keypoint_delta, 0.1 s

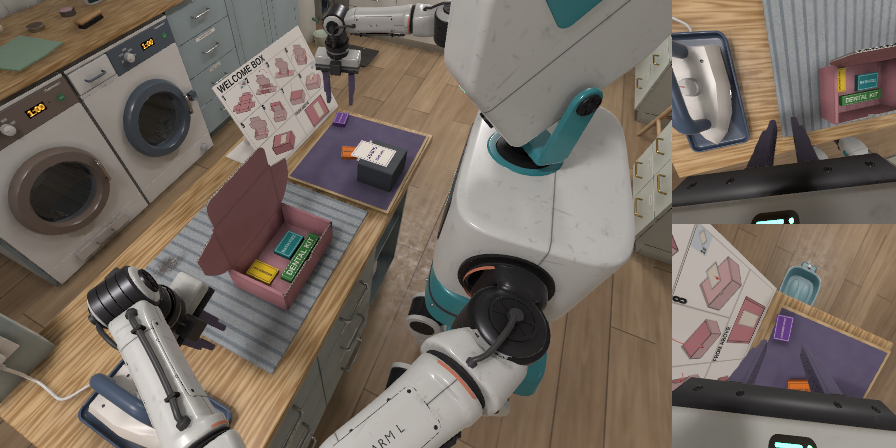R -1 676 1039, 3 99 13, 98 0 -21, 62. L -244 649 245, 9 98 19, 43 -21 88, 26. Base. Camera 791, -2 79 61, 100 2 0

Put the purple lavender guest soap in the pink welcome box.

R503522525501500506499501500 L500500500 B500500500
